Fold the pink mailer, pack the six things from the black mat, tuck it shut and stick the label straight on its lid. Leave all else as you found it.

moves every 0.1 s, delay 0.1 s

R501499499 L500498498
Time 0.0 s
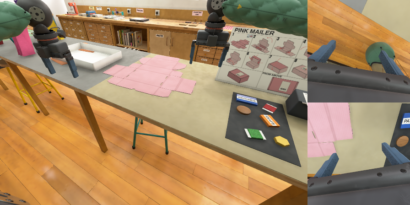C539 R557557389500600500596500470110e651520306 L406564381500600500596500470110e315533295 E516538

E490499
E465495
L500499498 E430490
E400485
E383483
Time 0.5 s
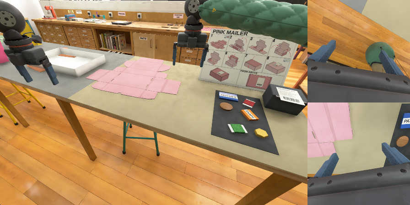C537 R530558396500600500599500486110e636521329 L382565363500600500599500486110e307533264 E507537

E388484
E410487
R501498499
hold
hold
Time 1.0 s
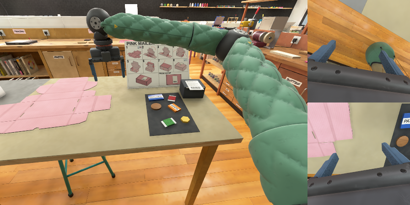C533 R449559392500600500594500534110e574522382 L333566294500600500594500534110e313535171 E479533

hold
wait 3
L501498498
R502496499 L501496498
R501493499e495497501 L501493498e501486502
R501489499e495492501 L501489499e501482502
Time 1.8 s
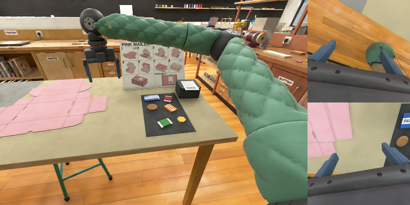C533 R446559391500600500593500536110e571522383 L332566291500600500593500536110e314535168 E478533

R501486499e495488501 L501485499e500478502
R502483499e496487502 L502483498e500476502
R502479500e495483502 L502478498e501472502
R502477500e495481501 L501476498e501469502
R501473499e494479501 L501473498e502466502
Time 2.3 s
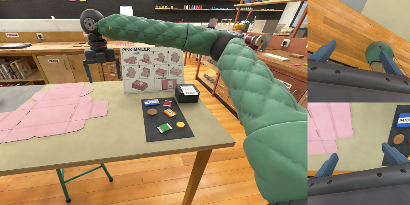C533 R446559391500600500593500536110e572523383 L332566291500600500593500536110e314536168 E478533

R501471499e494478501 L501471498e502464502
R501472499e494478501 L501472499e502465502
R501475500e495480501 L501475499e501467502
R501478499e495482501 L502478498e501470502
R501480499e495483501 L501479498e501472502
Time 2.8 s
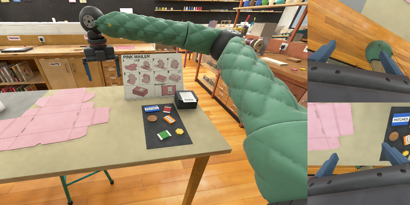C533 R446558391500600500593500536110e571522383 L332565291500600500593500535110e314534168 E478533

R502479499e495483501 L501479498e501472502
R502480500e495484502 L501480498e500473503
R502478500e495481502 L502478499e501470503
R501477499e495480501 L502476499e501469503
R501479499e495483501 L501478498e501471502
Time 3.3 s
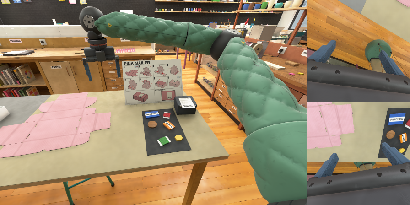C533 R446558391500600500593500536110e572523383 L332565291500600500593500536110e314535168 E478533

R501479499e494484501 L501479498e501472502
R502481499e495485502 L501481498e501473502
R502478499e495482501 L501478498e501470502
R502477500e495481501 L502477498e501469502
R502477499e494482501 L502478498e501470503
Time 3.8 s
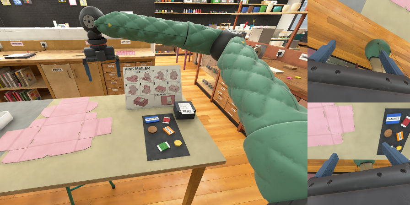C533 R446557390500600500593500536110e572522382 L332564290500600500593500536110e314535167 E478533

R501480499e494483502 L502480498e501471503
R501479499e494482502 L501478498e501470503
R501478500e494481502 L501477498e501469503
R502476499e495480501 L501476498e501468503
R502476499e495481501 L502477498e501468503
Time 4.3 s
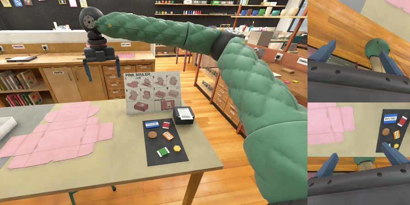C533 R446558390500600500593500536110e572523382 L332565290500600500593500536110e314535167 E478533

R502478499e494482501 L502478498e501469503
R502478500e494482501 L502477498e501468502
R501478499e494481501 L501477498e501469502
R501478499e494482502 L501479498e501470503
R502477499e494482502 L501478498e501469503
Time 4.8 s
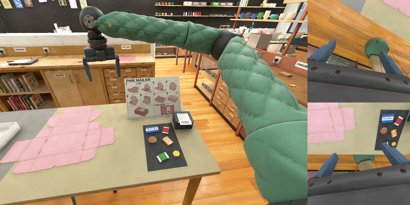C533 R446558390500600500593500536110e572522382 L332565290500600500593500536110e314535167 E478533

R502476499e494480501 L501476498e501466503
R502478499e494481501 L502477498e501468503
R502477499e494482501 L502477498e501468503
R502477500e494482501 L502477498e501468503
R501478500e493482501 L501477498e501468502
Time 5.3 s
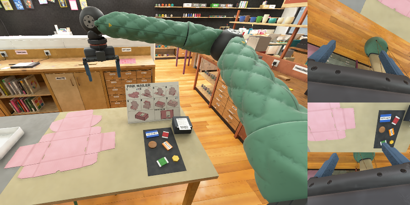C533 R447557390500600500593500536110e572522382 L332565290500600500593500536110e314535167 E478533

R501480499e493483502 L502479498e501469502
R501478499e494481502 L502478498e501468502
R502476499e494479501 L502476498e501467503
R502477499e494481501 L501477498e501468503
R502480499e494484502 L501480498e501470502
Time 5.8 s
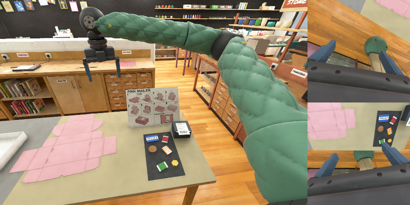C533 R447558390500600500593500536110e572522382 L332565290500600500593500536110e314535167 E478533

R502483499e494485502 L502483498e500473502
R502487499e494488502 L502487498e500477502
R502491499e494494502 L501492498e501481502
Re494498501 L501495497
hold
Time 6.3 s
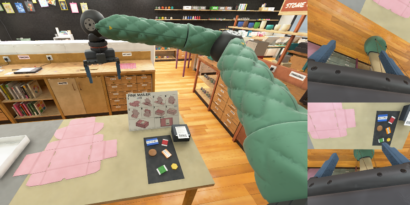C533 R447560390500600500593500536110e572523382 L332567290500600500593500535110e314537167 E478533

hold
L502498498
hold
hold
B500502499
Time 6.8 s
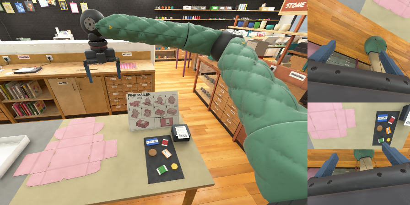C533 R447559390500600500593500536110e573522382 L332566290500600500593500535110e314536167 E478533

B500505497
B500510494
B500515491
B500521488
B500525486
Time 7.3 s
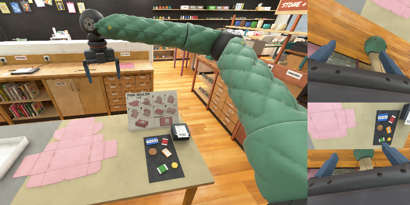C533 R446559390500600500593500536110e571522383 L332566290500600500594500535110e314537166 E478533

B500529483
B500534480
B500538479
B500541477
B501544475
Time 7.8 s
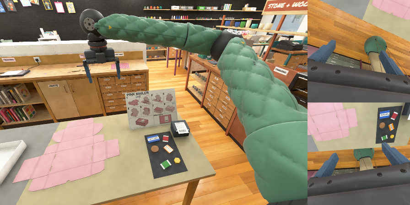C533 R446559390500600500593500536110e572522383 L332566290500600500593500535110e316537166 E478533

B501548472
B501549472
B501552470
B501552470
B501553469
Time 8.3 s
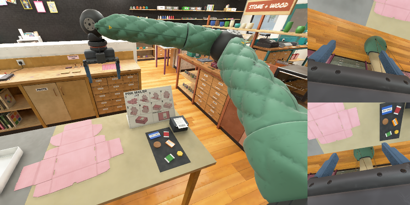C533 R446559390500600500593500536110e573522384 L332566290500600500593500536110e317536166 E478533

B500553470
B500554469
B501552471
B501552471
B501550471
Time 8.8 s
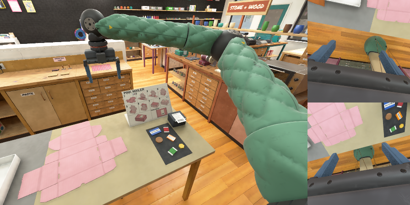C533 R447559390500600500593500536110e573522384 L332566290500600500593500536110e317536167 E478533

B501546473
B501544475
B500541476
B500538478
B500534480
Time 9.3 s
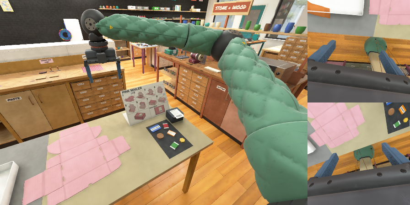C533 R447559390500600500593500536110e574522384 L333567290500600500593500536110e317535166 E478533

B500529483
B500525486
B500521488
B500515491
B500510494
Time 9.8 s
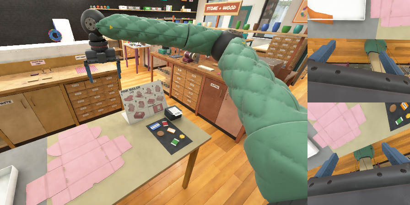C533 R447559390500600500593500536110e574522383 L333567291500600500593500536110e316535167 E478533

hold
hold
hold
hold
hold
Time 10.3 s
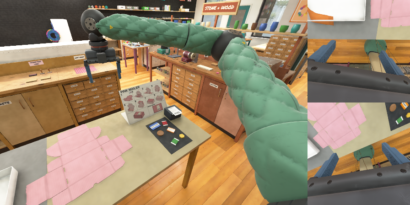C533 R447559390500600500593500536110e573522382 L333566290500600500593500535110e314535167 E478533

hold
E512509
E538527
E567548
E586561
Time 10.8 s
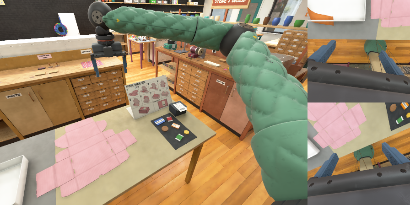C536 R459558394500600500596500528110e584521377 L338565303500600500596500528110e310535182 E482536

E584560
E560542
hold
hold
hold
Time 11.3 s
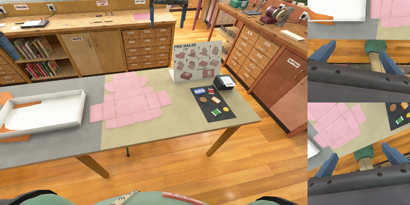C550 R516553400500600500600500495110e628516343 L371561355500600500600500495110e305530250 E502550

hold
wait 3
R501499498
R499500497499501501500
R495502495498502503500
R492504493497504505500e495504504
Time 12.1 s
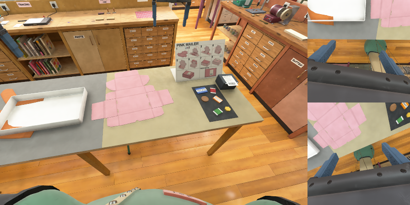C550 R517554400500600499600500494110e629516342 L372560356500600500600500494110e305530251 E502550

R489506491495505507500e495504504
R485507489494507508500e495507505
R482508487492508509500e496509505
R479508484490510511500e494509506
R476508483488512512500e496510505
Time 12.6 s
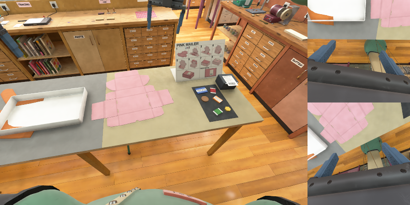C550 R510557396487599491598511483110e629518342 L372560356500600500600500494110e305530251 E502550

R473507481486514513500e495512506
R471505481484516514500e496514506
R469503480481518514500e496515506
R468500480478520514500e496516506
R467497481476521514500e496517506
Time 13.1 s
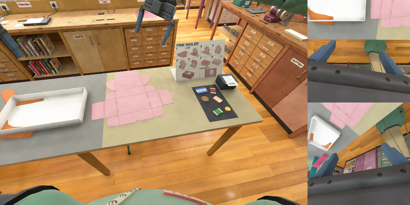C550 R495561387460588473585524453110e629523343 L372561356500600500600500494110e305530251 E502550

R467495484473523513500e496517506
R467492487470525512500e495516506
R468489491466526512500e497518505
R470487496463527511500e497520505
R473487503461528509500e497521505
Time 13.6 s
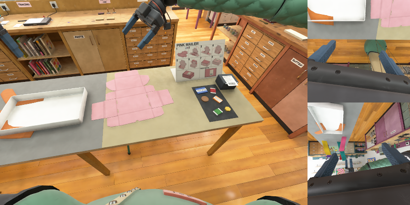C550 R477559380428557460552506415110e630529344 L372561356500600500600500494110e305530251 E502550

R475488510457528508500e497521505
R478491517454529507500e497524505
R482496523452528506500e496523505
R486502529449529505500e495524505
R490509533448528504500e496522504
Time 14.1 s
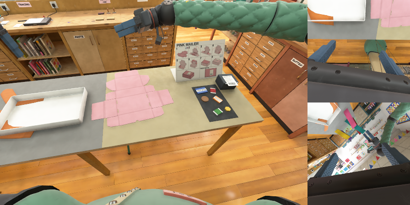C550 R464555387405518475510441420110e630537345 L372561356500600500600500494110e305530251 E502550

R495519536446528504500e498523503
R500528537445527503500
R505538537443527502500
R509549533444527501500
R513558528443528501500
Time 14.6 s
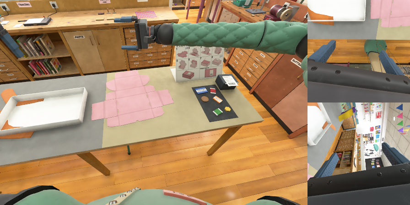C550 R462567406401506514495400505110e631547346 L372561356500600500600500494110e305531251 E502550

R516563520445528500500
R520567512446527499500
R523564506449527497500
R526557501454527495500e494506503
R527544497461526493500e495500503
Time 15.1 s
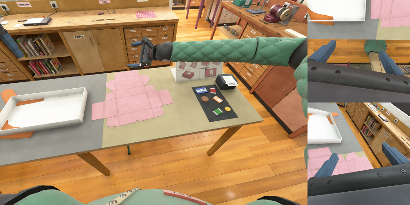C550 R470600416416535542521450584110e631556345 L372561356500600500600500494110e305531251 E502550

R529534493466525492500
R530526490469524490500
R529522486472522490500
R529519484475521490500
R529517481476520490500
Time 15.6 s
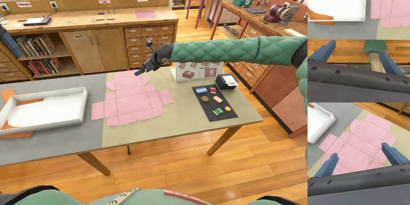C550 R485618413443571541557499582110e632554345 L372560356500600500600500494110e305530251 E502550

R529513479478518490500
R528511476479517489500
R526508476481516489500
R524505477484515490500
R522503477486513490500e495499503
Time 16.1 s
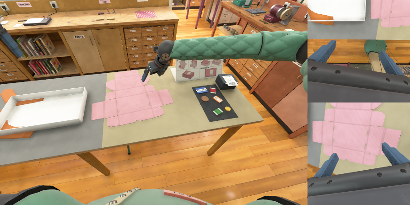C550 R499626402468592523582515555110e632549344 L372560356500600500600500494110e305530251 E502550

R521501478487512491500
R518500480488510492500
R516498484490508492500
R514498485492507493500
R512497487494506494500
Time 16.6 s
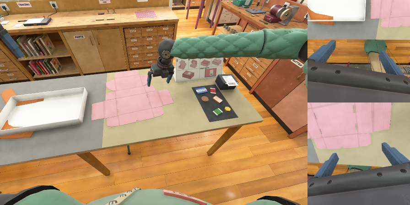C550 R508627392486599506594511533110e632547344 L372561356500600500600500494110e305530251 E502550

R509498489495505496500e497504502
R506498493496503497500
R505498495
hold
hold
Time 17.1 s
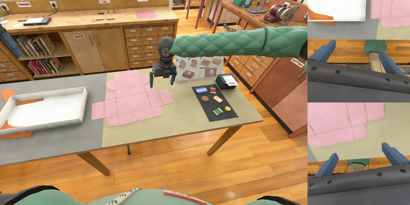C550 R512626387493600498596507525110e633546344 L372560356500600500600500494110e305530251 E502550

hold
R501499499
hold
R502498498
hold
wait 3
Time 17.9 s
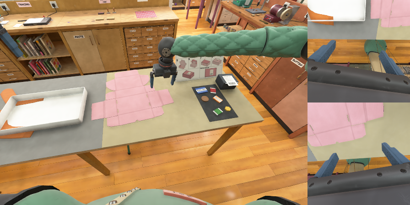C550 R512626387493600498596507526110e633546344 L372560356500600500600500494110e305530251 E502550

L500499497
L500501497500501500500
L500503498500502500500e501490501
L500504498500503499500e501490500
L499505498500504499500e501492500
L498508497500505499500e501495500
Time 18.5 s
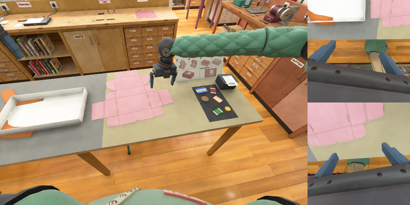C550 R512626387493600498596507526110e633546344 L372562356501600500600499491110e305531251 E502550

L498510497500506499500e501493499
L499512497501507499500e501493498
L499513497501509499500e501493498
L500515498501510499500e500497499
L500517498500510499500
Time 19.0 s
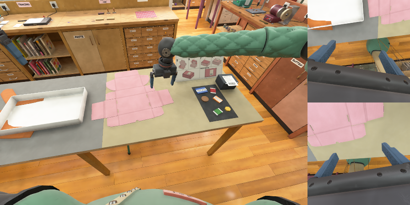C550 R513626387493600498596507526110e633546344 L372568357503600500598497479110e305532250 E502550

L501519498500511498500
L502520499501512498500e498521506
L503520500502513498500e498527508
L505522501502514498500e498537513
L507523501501515498500e497539513
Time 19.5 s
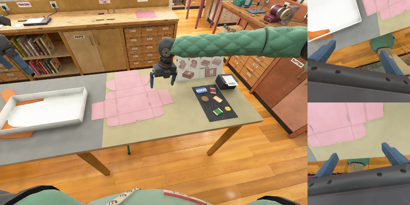C550 R512626387493600498596507526110e633546344 L372579358506600501591495459110e304534249 E502550

L509524502501516498500e499539516
L510525503502517498500e499537516
L512525503502518497500e500537515
L514526503502519497500
L515525503503520498500
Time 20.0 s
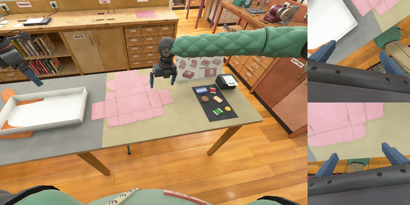C550 R513626387493600498596507526110e633546344 L377592360511599500575492434110e304544253 E502550

L517527503503520498500e502536519
L519526503503521498500e503526520
L523527505504523498500e504524523
L528531506504527498500e505526527
L529531506504528499500e506524529
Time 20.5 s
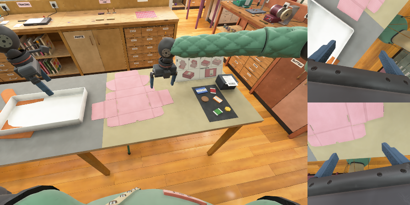C550 R513627387493600498596507526110e633546344 L384605362514599500550493414110e305554258 E502550

L529528506504528499500e506520528
L526524504504525499500e505517523
L524521502504523499500e507514524
L525520502504523500500e507511526
L525519502504523500500e508510527
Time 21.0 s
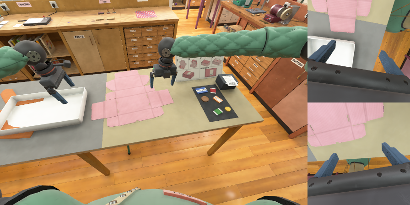C550 R512627387493600498596507526110e633546344 L398619365516599500505499400110e307562268 E502550

L524517502504523500500e507510524
L524518501504523500500e508508525
L523516501504523500500e508505525
L522515500504522501500e508503525
L521514499504522501500e508501524
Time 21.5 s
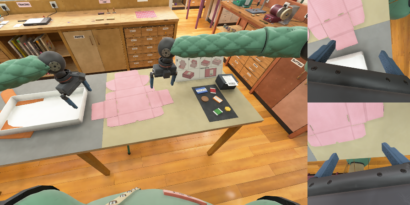C550 R512627387493600498596507526110e633546344 L410630366516599500464505407110e310564279 E502550

L520513499504521501500e509501524
L518511498503520501500e508500522
L516511498503519502500e509499523
L514510498503519502500e508495522
L513509498503518502500e508495521
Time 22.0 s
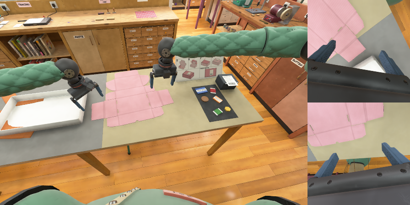C550 R512627386493600498596507526110e633546344 L419637366514599500432509427110e314564289 E502550

L511508498502516502500e508495520
L510507498502515502500e508495519
L509506498502515502500e507496517
L507506498502513502500e506495515
L506506498502512502500e507496515
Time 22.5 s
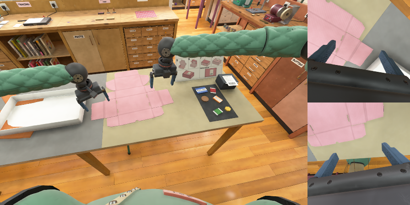C550 R512626386493600498596507526110e633546344 L425642365510599501413509452110e317560296 E502550

L505504498501511501500e506496513
L505503498501509501500e506495513
L504502498501508501500e505496511
L503501498501507501500e506500510
L502501498501505501500
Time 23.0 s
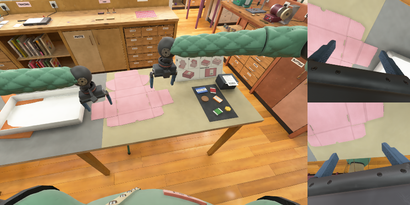C550 R512626386493600498596507526110e632546344 L427645365508600501405508469110e318556300 E502550

L502501498501503501500
L502500498500502501500e503497508
Le505498509
hold
hold
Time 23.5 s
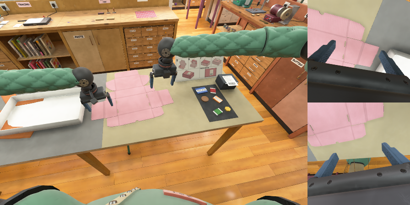C550 R512627386493600498596507526110e633546344 L427646365507600502403507475110e319556302 E502550

hold
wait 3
L501497498
hold
L501497498
hold
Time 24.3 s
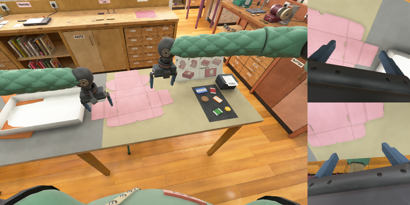C550 R512627386493600498596507526110e632546344 L427646364507600501404507475110e319556301 E502550

hold
R501509499 L501508499
R501523499500501500460 L501520499501500500460
R501545499500501500460 L501537499501500500460
R501562499500500500460e488536506 L501548499500501500460
R501569499500500500460e486539506 L501541499500501500460e509514514
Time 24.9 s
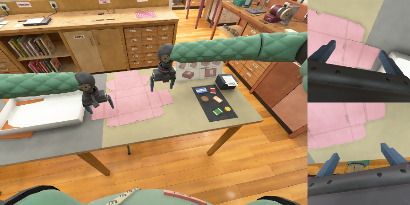C550 R512637387493600498597507525093e632552345 L427654365507600502404507475103e320560303 E502550

R501566498500500500478e485538505 L501527499501500500469
R501552497 L501512498
R501533498 L501503497
R501515498 L501498498500500500500
L501498499
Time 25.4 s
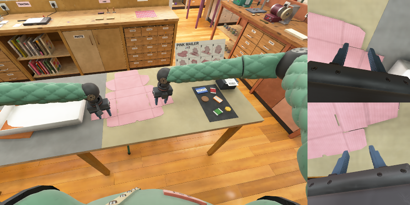C550 R512666386493600497597507525050e627567345 L427668364507600502403507475050e322563305 E502550

hold
hold
hold
hold
R501506499 L501506499
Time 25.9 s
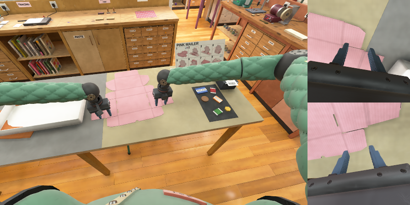C550 R512668386493600498597507525050e627568345 L427668364507600502403507475050e322563306 E502550

R501515500 L502515500
R502528501e491517502 L502527501
R503535501e489520502 L503535501
R503531500 L503531501
R502521500 L502521500
